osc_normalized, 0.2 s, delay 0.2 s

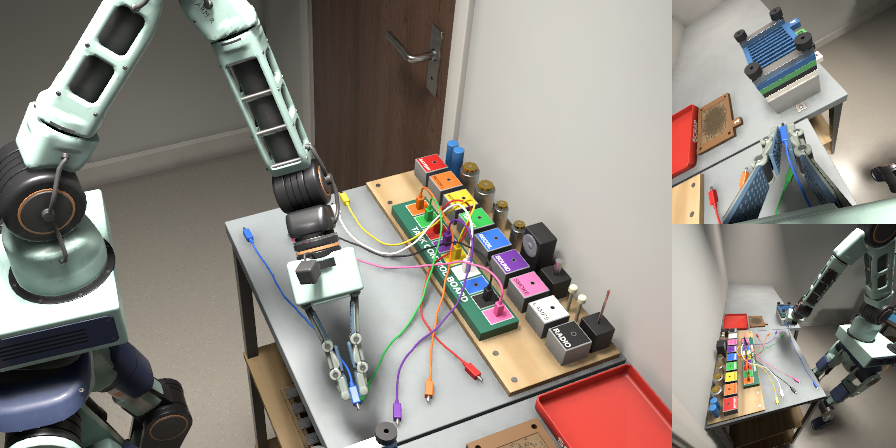R 385 -266 96, 3 -70 -71, -98 10 -15, 11. Base. Camera 159 -909 1009, 22 71 -67, 95 -30 0

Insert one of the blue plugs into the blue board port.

[0.121, 0.096, 0.078, 0.141, -0.121, -0.135, 1.00, 0.000, 0.000, 0.000]
